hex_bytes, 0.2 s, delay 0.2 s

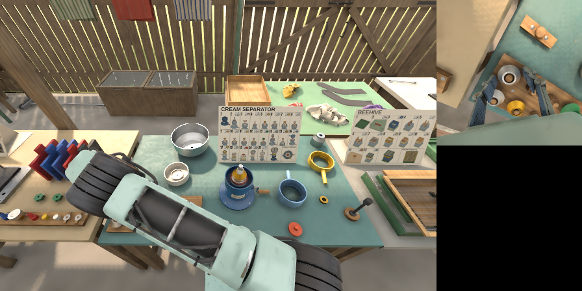R -413 735 364, 0 100 0, 68 0 73, 70. Base. Camera 765, 0 73 69, 100 0 0

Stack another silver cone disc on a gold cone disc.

8008008008008008009E6800800800
